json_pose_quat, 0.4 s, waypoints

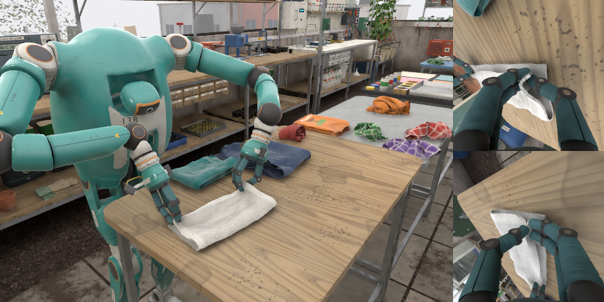R 437 -107 833, 56 7 -83, -82 15 -55, 0, tips 0 -7 144, 12 8 145, -12 8 145. L 455 130 831, 0 -51 -86, 34 81 -48, 0, tips 0 5 142, 12 -5 145, -12 -8 145. Base. Camera 1024 -510 1317, -65 65 -39, 71 70 -1
{"right": {"position": [0.437, -0.107, 0.833], "rotation": [0.245, -0.630, 0.718, -0.164], "gripper": 0.000, "thumb": [0.000, -0.007, 0.144], "index": [0.012, 0.008, 0.145], "middle": [-0.012, 0.008, 0.145]}, "left": {"position": [0.455, 0.130, 0.831], "rotation": [0.045, 0.167, 0.950, -0.260], "gripper": 0.000, "thumb": [0.000, 0.005, 0.142], "index": [0.012, -0.005, 0.145], "middle": [-0.012, -0.008, 0.145]}, "base": [0.000, 0.000, 0.000]}

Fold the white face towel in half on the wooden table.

{"right": {"position": [0.436, -0.106, 0.831], "thumb": [0.000, -0.004, 0.142], "index": [0.012, 0.006, 0.144], "middle": [-0.012, 0.005, 0.145]}, "left": {"position": [0.454, 0.131, 0.829], "rotation": [0.045, 0.162, 0.952, -0.255], "thumb": [0.000, -0.002, 0.139], "index": [0.012, 0.001, 0.142], "middle": [-0.012, 0.001, 0.142]}}
